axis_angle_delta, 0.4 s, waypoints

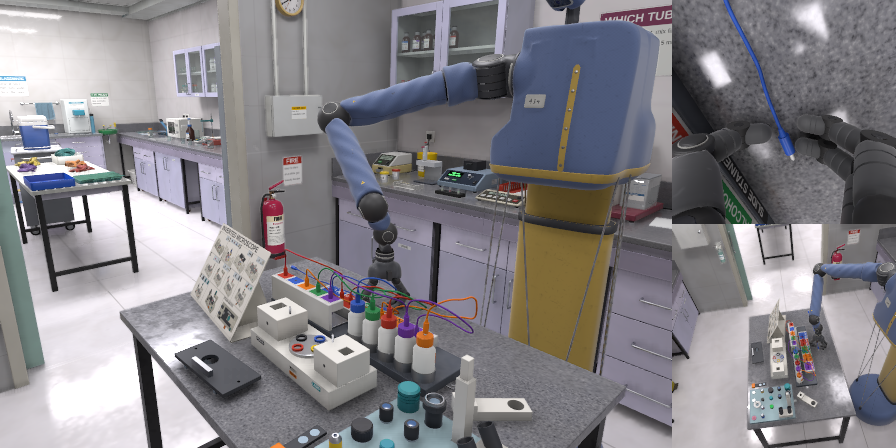R 531 -338 2, 0 0 -100, -84 54 0, 28, tips 0 -26 158, 15 24 159, -15 25 159. Base. Camera 1669 499 690, -71 -65 -27, -68 74 -1

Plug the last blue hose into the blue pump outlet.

position: 0.0 0.0 -0.2; rotation: 0.04 0.11 -0.99 0.9; gripper: 1.8; thumb: 0.0 0.4 0.1; index: 0.0 -0.5 0.1; middle: 0.0 -0.6 0.0
base: 0.0 0.0 0.0
